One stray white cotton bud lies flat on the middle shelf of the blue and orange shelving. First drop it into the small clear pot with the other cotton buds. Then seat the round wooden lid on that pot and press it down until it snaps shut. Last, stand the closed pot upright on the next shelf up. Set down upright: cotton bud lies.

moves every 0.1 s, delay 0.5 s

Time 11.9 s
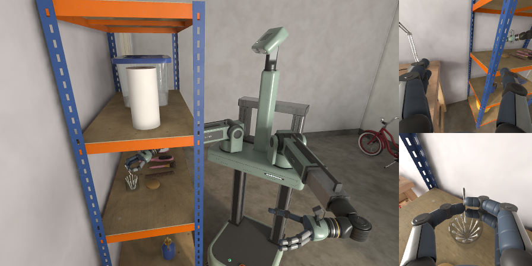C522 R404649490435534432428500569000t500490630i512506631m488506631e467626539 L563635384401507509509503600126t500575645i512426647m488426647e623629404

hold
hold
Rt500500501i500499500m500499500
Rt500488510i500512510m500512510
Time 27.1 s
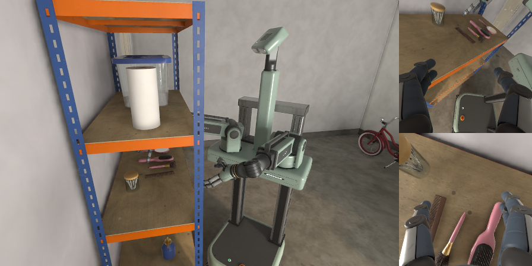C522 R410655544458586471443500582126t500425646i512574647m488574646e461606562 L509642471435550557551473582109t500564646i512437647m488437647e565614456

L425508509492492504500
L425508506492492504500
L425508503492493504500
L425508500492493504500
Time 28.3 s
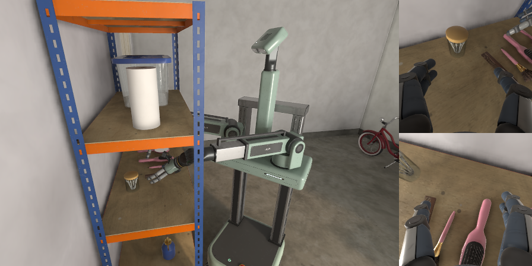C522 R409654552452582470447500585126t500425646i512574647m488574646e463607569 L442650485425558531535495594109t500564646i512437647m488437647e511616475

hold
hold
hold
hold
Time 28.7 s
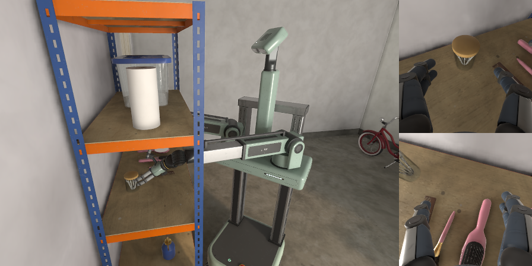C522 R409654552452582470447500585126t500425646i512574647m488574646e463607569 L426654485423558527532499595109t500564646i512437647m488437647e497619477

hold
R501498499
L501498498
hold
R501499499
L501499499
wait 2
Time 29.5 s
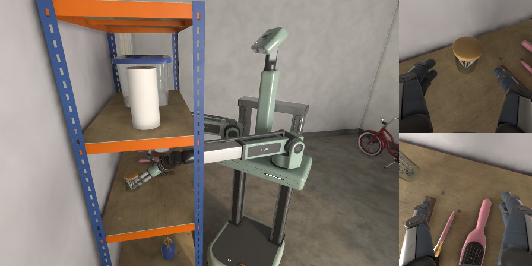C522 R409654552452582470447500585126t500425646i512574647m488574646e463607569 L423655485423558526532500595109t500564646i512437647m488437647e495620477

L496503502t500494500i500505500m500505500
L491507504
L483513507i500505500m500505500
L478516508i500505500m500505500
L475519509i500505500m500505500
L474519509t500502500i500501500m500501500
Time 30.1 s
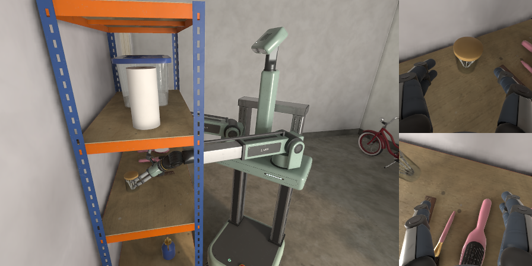C522 R409654552452582470447500585126t500425646i512574647m488574646e463607569 L423655485422558526532500595109t500563646i512437647m488437647e495620477

L476518509t500493501i500507501m500507501
L478516508t500497499i500502500m500502500
L482513506t500491500i500508500m500508500
L486510505t500480499i500516500m500516500
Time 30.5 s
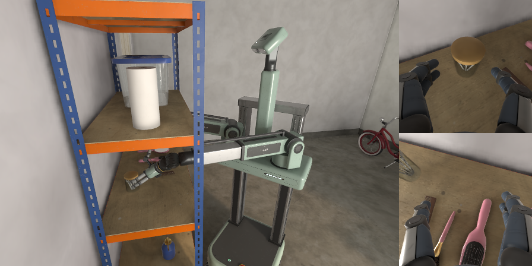C522 R409654552452582470447500585126t500425646i512574647m488574646e463607569 L418659487423558526532500595097t500558646i512444647m488444647e490623478

L492506503t500501500i500498500m500498500
hold
Lt500512499
Lt500505499
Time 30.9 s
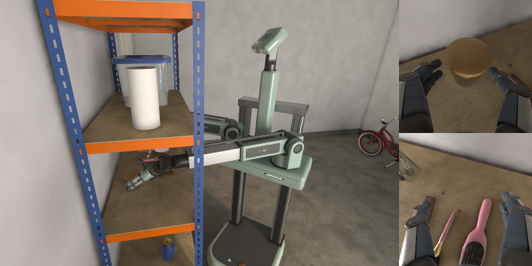C522 R409654552452582470447500585126t500425646i512574647m488574646e463607569 L410665490423558526532500595088t500554646i512448647m488448647e483628480

hold
hold
Lt500491500i500504500m500504500
hold
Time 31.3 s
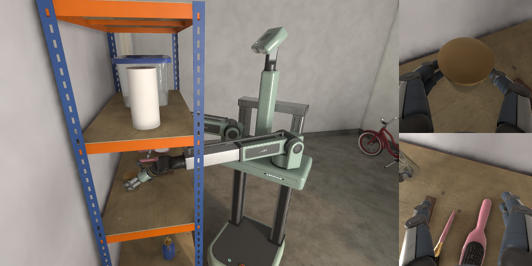C522 R409654552452582470447500585126t500425646i512574647m488574646e463607569 L407668491423558526532500595085t500551646i512450647m488450647e479630481

Lt500493500i500504500m500504500
Lt500499500i500505500m500505500
hold
Li500505500m500505500
Lt500499500i500505500m500505500
Lt500498500i500505500m500505500
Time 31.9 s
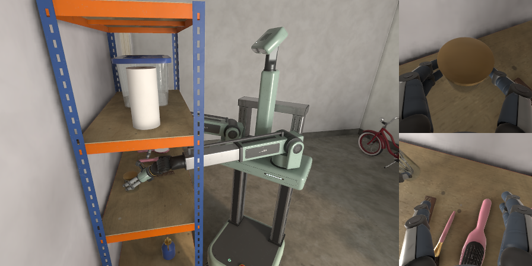C522 R409654552452582470447500585126t500425646i512574647m488574646e463607569 L407668491423558526532500595081t500548645i512450647m488450647e479630481

Lt500497500i500505500m500505500
Lt500496500i500505500m500505500
Lt500495500i500505500m500505500
Lt500499500i500500499m500500499
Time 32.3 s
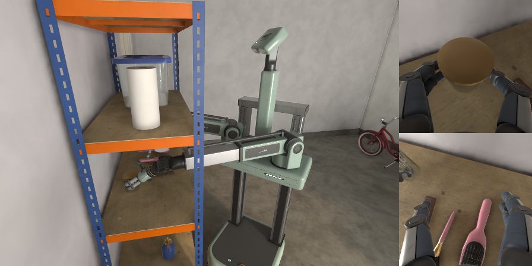C522 R409654552452582470447500585126t500425646i512574647m488574646e463607569 L407668491423558526532500595076t500547645i512455647m488455647e479630481

Lt500495500i500503500m500504500
Lt500489499i500507499m500508499
Lt500485499i500511499m500511499
hold
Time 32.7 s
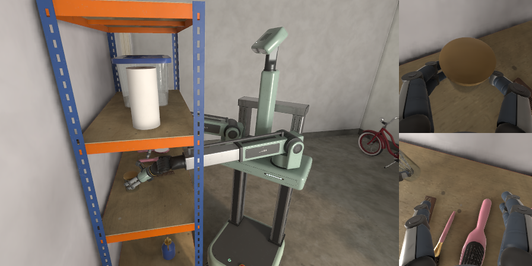C522 R409654552452582470447500585126t500425646i512574647m488574646e463607569 L407668491423558526532500595068t500545645i512460647m488459647e479630481

Lt500485498i500512498m500512498
Lt500486498
hold
Li500512499m500512499
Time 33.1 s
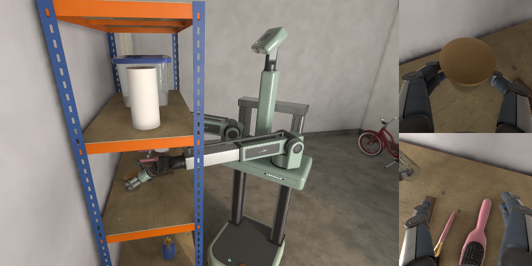C522 R409654552452582470447500585126t500425646i512574647m488574646e463607569 L407668491423558526532500595066t500544645i512460647m488460647e479630481

hold
L501497500
L507490500500501501500
L515481500
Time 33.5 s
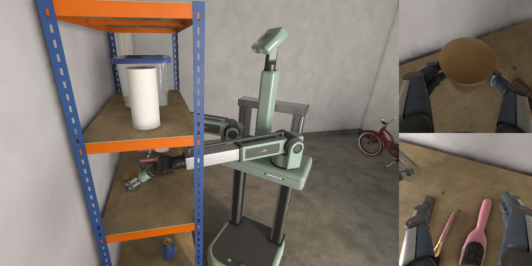C522 R409654552452582470447500585126t500425646i512574647m488574646e463607569 L407668491423558526532500595065t500543645i512461646m488461646e479630481

L530473500500503500500
L543469500500504500500
L556469500500505500500
L564470501500506500500
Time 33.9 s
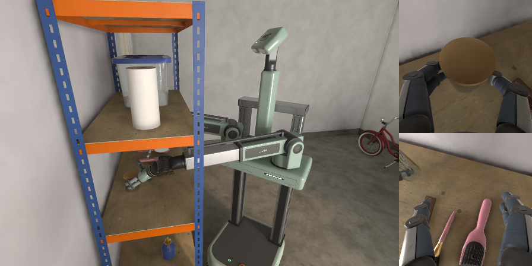C522 R409654552452582470447500585126t500425646i512574647m488574646e463607569 L407668491423558526532500595065t500543645i512461647m488461647e479630481

L568472501500507500500
L569472501500507500500
L570473501500507500500
L570473501500507500500
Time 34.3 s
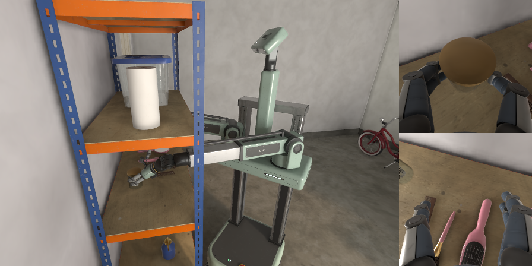C522 R409654552452582470447500585126t500425646i512574647m488574646e463607569 L414661491423557528534500594065t500543645i512461647m488461647e486625481

L570472501500507500500
L569471501500507500500
L568469501500508500500
L567468501500508500500
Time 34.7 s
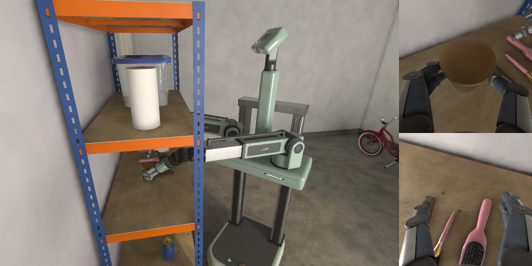C522 R409654552452582470447500585126t500425646i512574647m488574646e463607569 L435652492425557533540500592065t500543645i512461647m488461647e504617480

L566465500500508500500
L564462500500508499500
L561458500500508499500
L558454500500508499500
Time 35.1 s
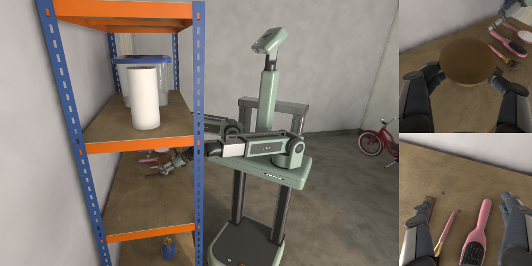C522 R409654552452582470447500585126t500425646i512574647m488574646e463607569 L456644493427557538546501589065t500543645i512461647m488461647e524611479

L554450500500508500500
L550445500501508500500
L545440499501507500500
L540437499500507500500
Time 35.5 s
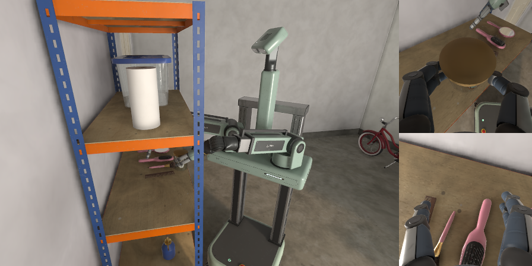C522 R409654552452582470447500585126t500425646i512574647m488574646e463607569 L477633494430557543553501585065t500543645i512461647m488461647e541603479

L534433499500507500500
L528431499500506500500
R500499499 L521428498501506500500
L515426498501505500500
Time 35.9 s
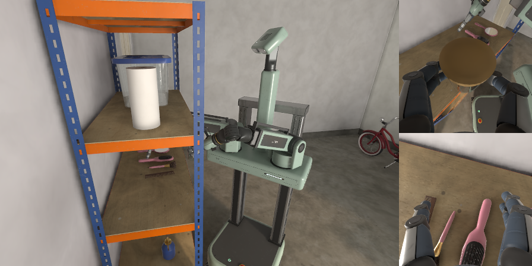C522 R409654552452582470447500585126t500425646i512574647m488574646e463607569 L494618495434558549560501580065t500543645i512461647m488461647e554592477

L507425498500505500500
L500425498500504500500
L488428499
L475433499
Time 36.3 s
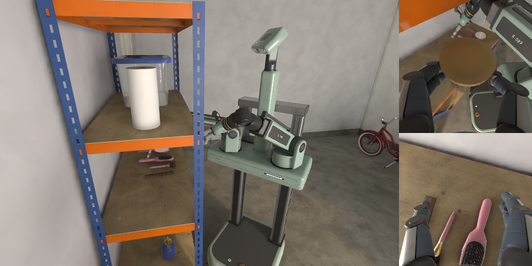C522 R409654552452582470447500585126t500425646i512574647m488574646e463607569 L506599495438558553565501576065t500543645i512461647m488461647e561576475

L459445499501499500500
L446459498501497500500
L438475499501495500500
L436489499500494501500
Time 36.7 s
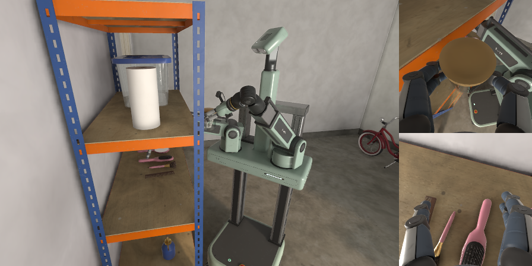C522 R409654552452582470447500585126t500425646i512574647m488574646e463607569 L509576494441558556569501572065t500543645i512461647m488461647e561557472

L441500500500494501500
L449507500500494501500
L461512500
L473514499500496500500
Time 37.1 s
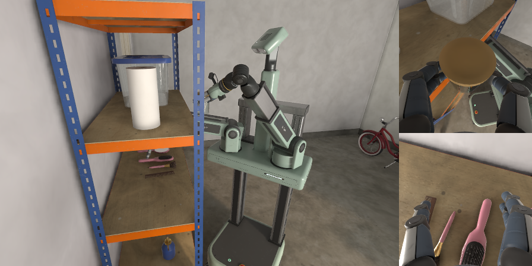C522 R409654552452582470447500585126t500425646i512574647m488574646e463607569 L499558494441558556569500572065t500543645i512461647m488461647e550539470

L484511499
hold
hold
hold
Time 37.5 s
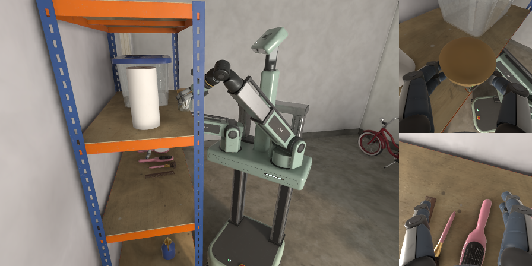C522 R409654552452582470447500585126t500425646i512574647m488574646e463607569 L480556494438558553565500576065t500543645i512461647m488461647e535536471

hold
hold
L501501499
L501503499
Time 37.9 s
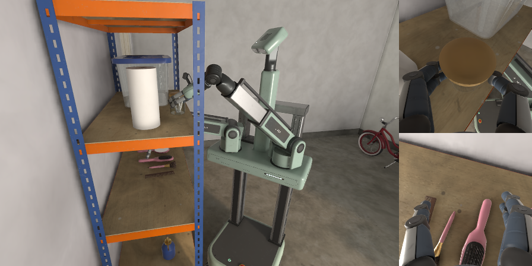C522 R409654552452582470447500585126t500425646i512574647m488574646e463607569 L472559494436558551562500578065t500543645i512461647m488461647e529539472

L501504499
L501504499
L501504499
L501505499
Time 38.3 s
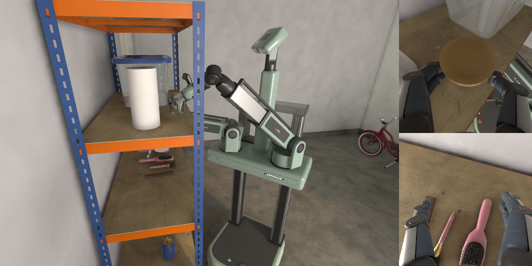C522 R409654552452582470447500585126t500425646i512574647m488574646e463607569 L472560494436558551562500578065t500543645i512461647m488461647e529540472

L501505499
L501499499
hold
hold
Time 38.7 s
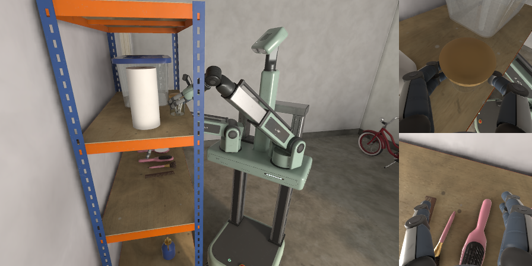C522 R409654552452582470447500585126t500425646i512574647m488574646e463607569 L472561494436558551562500578065t500543645i512461647m488461647e529541472

hold
hold
hold
Lt500487499i500510499m500510499
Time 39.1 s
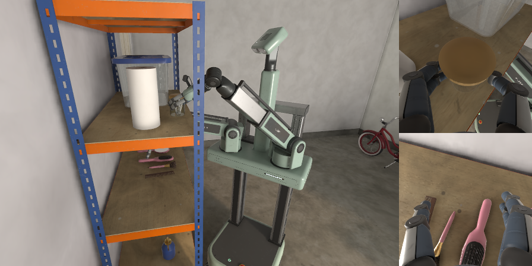C522 R409654552452582470447500585126t500425646i512574647m488574646e463607569 L472562494436558551562500578064t500543645i512461647m488461647e529542472

L500499499t500494500i500505500m500505500
Lt500501500i500499500m500499500
Lt500503500i500497500m500497500
Lt500504500i500495500m500495500
Lt500512500i500486500m500486500
Lt500523500i500476500m500476500
Lt500524500i500475500m500475500
Lt500517500i500483500m500483500
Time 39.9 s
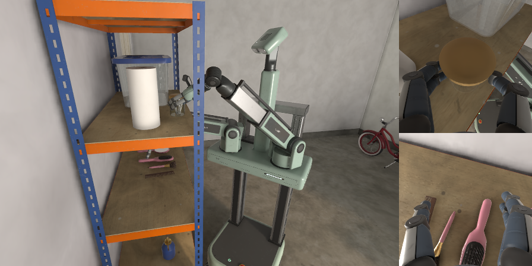C522 R409654552452582470447500585126t500425646i512574647m488574646e463607569 L472561494436558551562500578067t500544645i512460647m488460647e529541472

Li500488499m500488499
Lt500506499
Lt500503500
hold
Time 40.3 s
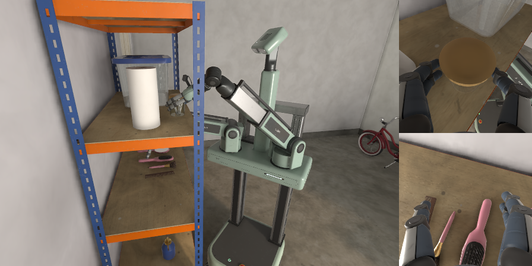C522 R409654552452582470447500585126t500425646i512574647m488574646e463607569 L472561494436558551562500578102t500561646i512442648m488442648e529541472

hold
hold
hold
hold
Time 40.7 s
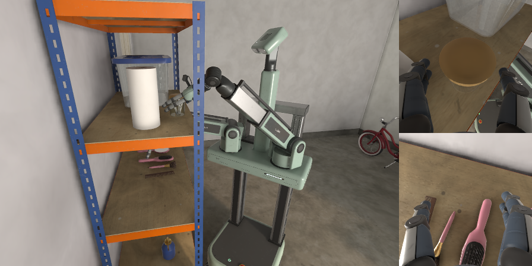C522 R409654552452582470447500585126t500425646i512574647m488574646e463607569 L472561494436558551562500578126t500575645i512426647m488426646e529541472

hold
L501499499
L504497497
L508496494
L514493488
L521491483
L527489477
L532487474
L532487473
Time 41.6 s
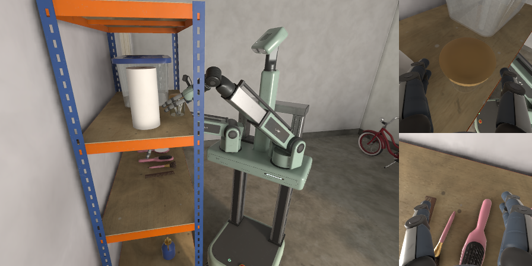C522 R409654552452582470447500585126t500425646i512574647m488574646e463607569 L472561494436558551562500578126t500575646i512426646m488426646e529541472

L530487475
L526489479
L522491483
L515494488
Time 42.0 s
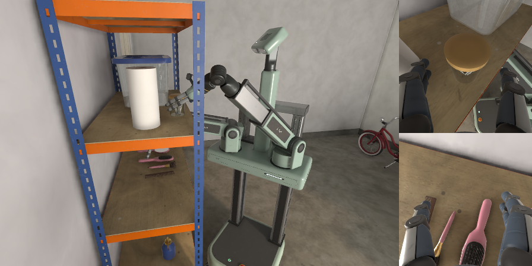C522 R409654552452582470447500585126t500425646i512574647m488574646e463607569 L478559489436558551562500578126t500575646i512426646m488426646e534539468

hold
L504498496
hold
hold
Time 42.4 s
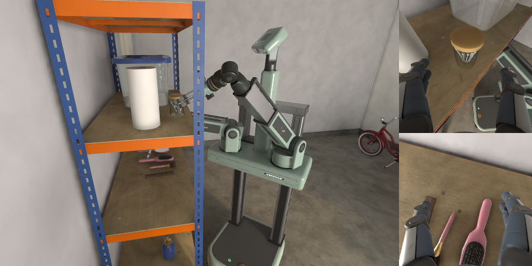C522 R409654552452582470447500585126t500425646i512574647m488574646e463607569 L487555482436558551562500578126t500575646i512426646m488426646e542536462

hold
hold
hold
hold
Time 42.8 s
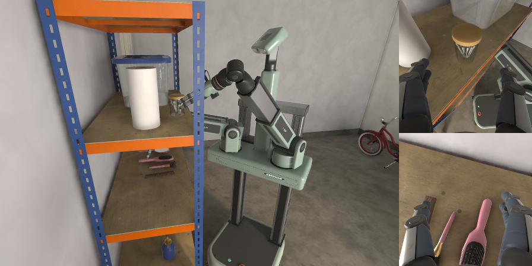C522 R409654552452582470447500585126t500425646i512574647m488574646e463607569 L491554479436558551562500578126t500575646i512426646m488426646e545535460

hold
hold
hold
hold
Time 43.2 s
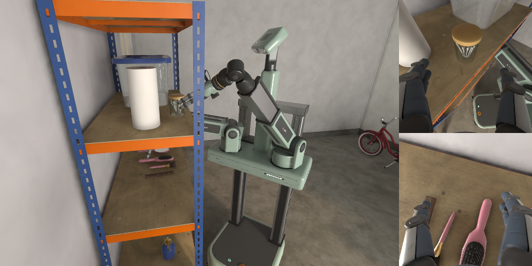C522 R409654552452582470447500585126t500425646i512574647m488574646e463607569 L491554479436558551562500578126t500575646i512426646m488426646e545535460

hold
hold
hold
hold
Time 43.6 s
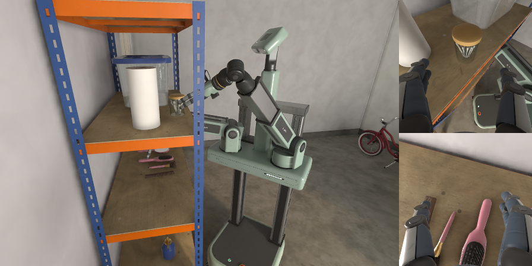C522 R409654552452582470447500585126t500425646i512574647m488574646e463607569 L491554479436558551562500578126t500575646i512426646m488426646e545535460

done
